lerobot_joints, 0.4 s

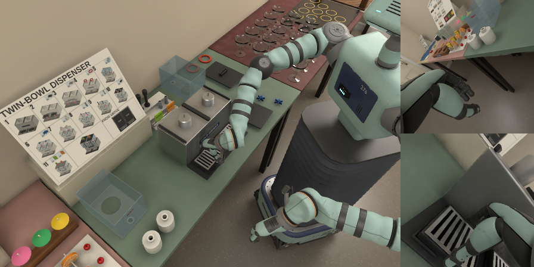R joints 91 15 -100 56 96 -96 150, 596 -61 842, -1 1 -100, 60 -80 -1, 53, tips 13 -6 105, 13 82 106, 5 38 54. L joints 63 77 -67 107 69 -65 81, 542 320 923, 0 0 -100, -100 -9 0, 15, tips 13 -25 105, 18 -53 105, 4 -53 105. Torso joints 256. Base. Camera 806 558 1807, -17 -60 -78, -97 26 1
{"right_j1.pos": 90.9, "right_j2.pos": 14.8, "right_j3.pos": -100.5, "right_j4.pos": 55.5, "right_j5.pos": 95.7, "right_j6.pos": -96.3, "right_j7.pos": 150.1, "right_grip.pos": 66, "right_thumb_x.pos": 12.9, "right_thumb_y.pos": -5.6, "right_thumb_z.pos": 104.8, "right_index_x.pos": 12.9, "right_index_y.pos": 82.2, "right_index_z.pos": 106.0, "right_middle_x.pos": 5.1, "right_middle_y.pos": 37.6, "right_middle_z.pos": 53.6, "left_j1.pos": 63.1, "left_j2.pos": 77.5, "left_j3.pos": -67.0, "left_j4.pos": 107.2, "left_j5.pos": 69.0, "left_j6.pos": -65.1, "left_j7.pos": 81.2, "left_grip.pos": 19, "left_thumb_x.pos": 12.5, "left_thumb_y.pos": -25.2, "left_thumb_z.pos": 104.8, "left_index_x.pos": 18.0, "left_index_y.pos": -53.1, "left_index_z.pos": 105.3, "left_middle_x.pos": 4.0, "left_middle_y.pos": -53.5, "left_middle_z.pos": 105.0, "t1.pos": 255.7, "forward.pos": 0.0, "left.pos": 0.0, "turn_left.pos": 0.0}

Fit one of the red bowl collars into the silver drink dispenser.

{"right_j1.pos": 91.5, "right_j2.pos": 15.4, "right_j3.pos": -100.2, "right_j4.pos": 56.4, "right_j5.pos": 96.4, "right_j6.pos": -97.0, "right_j7.pos": 150.4, "right_grip.pos": 66, "right_thumb_x.pos": 12.9, "right_thumb_y.pos": -6.2, "right_thumb_z.pos": 105.1, "right_index_x.pos": 12.9, "right_index_y.pos": 83.7, "right_index_z.pos": 106.1, "right_middle_x.pos": 5.1, "right_middle_y.pos": 37.6, "right_middle_z.pos": 54.0, "left_j1.pos": 63.1, "left_j2.pos": 77.5, "left_j3.pos": -67.0, "left_j4.pos": 107.2, "left_j5.pos": 69.0, "left_j6.pos": -65.1, "left_j7.pos": 81.2, "left_grip.pos": 19, "left_thumb_x.pos": 12.6, "left_thumb_y.pos": -25.3, "left_thumb_z.pos": 104.9, "left_index_x.pos": 18.0, "left_index_y.pos": -52.8, "left_index_z.pos": 105.3, "left_middle_x.pos": 4.0, "left_middle_y.pos": -53.1, "left_middle_z.pos": 105.0, "t1.pos": 255.7, "forward.pos": 0.0, "left.pos": -0.2, "turn_left.pos": 0.0}
